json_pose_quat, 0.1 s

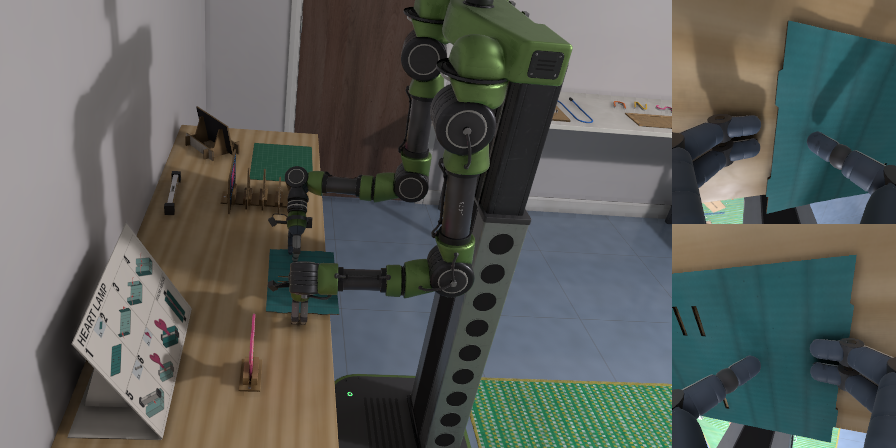R 381 -163 8, -1 22 -98, 4 -97 -22, 42, tips 0 -29 130, 12 30 130, -12 30 130. L 371 79 5, 1 -23 -97, 3 -97 23, 40, tips 0 29 130, 12 -28 130, -12 -28 130. Base. Camera 443 1379 1098, -10 -85 -53, -99 5 10
{"right": {"position": [0.381, -0.163, 0.008], "rotation": [0.110, -0.994, -0.018, 0.001], "gripper": 0.042, "thumb": [0.000, -0.029, 0.130], "index": [0.012, 0.030, 0.130], "middle": [-0.012, 0.030, 0.130]}, "left": {"position": [0.371, 0.079, 0.005], "rotation": [0.114, 0.993, 0.016, 0.002], "gripper": 0.040, "thumb": [0.000, 0.029, 0.130], "index": [0.012, -0.028, 0.130], "middle": [-0.012, -0.028, 0.130]}, "base": [0.000, 0.000, 0.000]}

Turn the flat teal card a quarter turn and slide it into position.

{"right": {"position": [0.380, -0.160, 0.010], "rotation": [0.067, -0.998, -0.018, 0.003], "thumb": [0.000, -0.029, 0.129], "index": [0.012, 0.030, 0.132], "middle": [-0.012, 0.030, 0.132]}, "left": {"position": [0.371, 0.076, 0.009], "rotation": [0.066, 0.998, 0.017, -0.002], "index": [0.012, -0.028, 0.132]}}
